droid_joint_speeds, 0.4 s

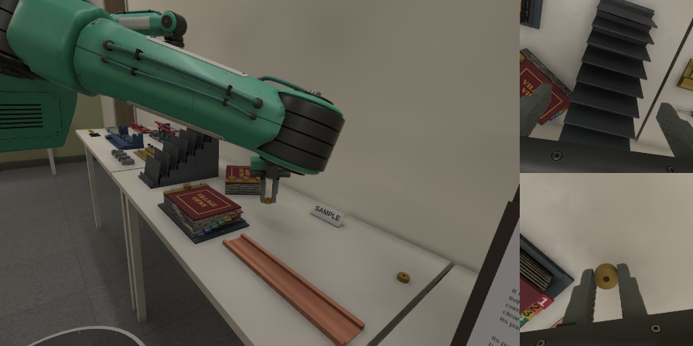R joints 64 51 -80 102 -109 83 0, 567 -277 75, 1 0 -100, 78 -63 1, 23. L joints 112 44 -99 108 107 -92 62, 543 197 363, 0 0 -100, 0 100 0, 110. Torso joints 689. Base. Camera 7 -773 395, 69 66 -31, 70 -71 6

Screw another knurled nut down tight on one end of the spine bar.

[0.14, -0.24, -0.08, 0.23, 0.03, 0.15, -0.87, 1.00, 0.00, 0.00, 0.00, 0.00, 0.00, 0.00, 0.00, 0.00, 0.000, 0.000, 0.000, 0.000]
